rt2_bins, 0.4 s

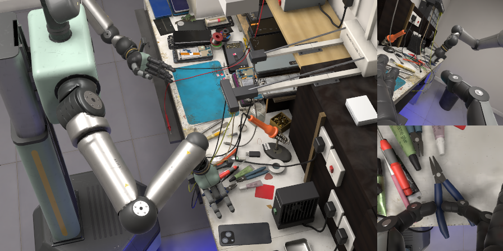R 448 -347 20, 33 -5 -94, 6 -100 7, 6, tips 0 -14 129, 23 95 135, 0 10 131, -23 95 135. L 323 111 138, 28 -95 17, -91 -19 38, 67, tips 0 10 145, 23 -85 142, 0 -74 147, -23 -85 142. Camera 152 -1354 1642, 13 62 -77, 97 -23 -2

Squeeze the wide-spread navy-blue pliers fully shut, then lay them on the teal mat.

0 126 126 142 128 128 128 255 128 130 127 128 122 132 128 125 126 128 124 131 128 128 128 128 128 128 121 128 128 128 128 128 128 128 128 128 128 128 128
